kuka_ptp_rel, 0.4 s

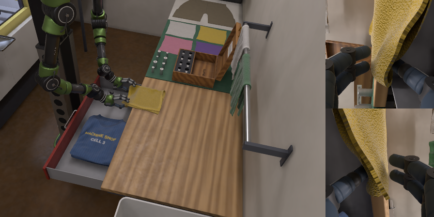R joints -58 -27 82 -65 -37 96, 362 -80 820, 98 18 -4, 4 0 100, 24, tips 0 -20 145, 12 20 147, -12 20 147. L joints -64 -25 81 -62 -47 101, 360 84 820, 100 -7 -4, -4 0 -100, 22, tips 0 19 146, 12 -20 147, -12 -20 147. Torso joints 735. Base. Camera 767 -1342 2128, -9 70 -71, 97 21 9

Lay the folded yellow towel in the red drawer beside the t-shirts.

R: PTP_REL {A1 -1.45, A2 -0.42, A3 0.65, A4 0.46, A5 -1.18, A6 0.48}
R: GRIP(9.2)
R: SET_thumb({thumb_x 0.0, thumb_y 5.7, thumb_z 0.0})
R: SET_index({index_x 0.0, index_y -5.6, index_z 0.0})
R: SET_middle({middle_x 0.0, middle_y -5.6, middle_z 0.0})
L: PTP_REL {A1 -1.30, A2 -0.39, A3 0.59, A4 0.43, A5 -1.04, A6 0.45}
L: GRIP(6.5)
L: SET_thumb({thumb_x 0.0, thumb_y -6.9, thumb_z 0.0})
L: SET_index({index_x 0.0, index_y 5.6, index_z 0.0})
L: SET_middle({middle_x 0.0, middle_y 5.6, middle_z 0.0})
